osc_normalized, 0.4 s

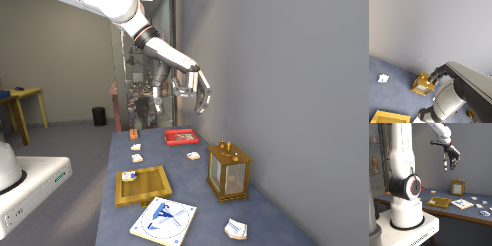R 592 116 274, 1 0 -100, 100 8 1, 90, tips 21 11 177, 34 122 178, 9 122 178, -14 57 94, -30 55 85. Base. Camera 627 -439 398, -4 95 -30, 100 4 -1

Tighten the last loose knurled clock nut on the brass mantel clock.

[-0.032, -0.009, 0.022, 0.002, -0.007, 0.030, -0.32, 0.000, 0.000, 0.000, 0.000, 0.000, 0.000, 0.000, 0.000, 0.000, 0.000, 0.000, 0.000, 0.000, 0.000, 0.000, 0.000, 0.000, 0.000]
